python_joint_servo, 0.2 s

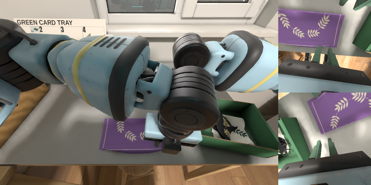R joints 127 33 -81 112 94 -98 -91, 471 -112 835, 0 0 -100, 16 99 0, 23. L joints 139 1 -91 111 100 -86 101, 349 -68 829, 3 1 -100, -14 -99 -1, 22. Torso joints 251. Base. Head 0 46. Camera 241 0 1152, 70 0 -72, 0 -100 0
right.servo_j([2.222, 0.567, -1.418, 1.952, 1.643, -1.715, -1.592])
right.gripper.move(0.023)
left.servo_j([2.430, 0.022, -1.592, 1.942, 1.743, -1.493, 1.768])
left.gripper.move(0.022)
torso.move(0.251)
base.move(0.000, 0.000, 0.000)
head.move(-0.001, 0.799)

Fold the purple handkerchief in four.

right.servo_j([2.195, 0.588, -1.420, 2.006, 1.624, -1.696, -1.667])
left.servo_j([2.414, -0.066, -1.618, 1.854, 1.717, -1.480, 1.871])
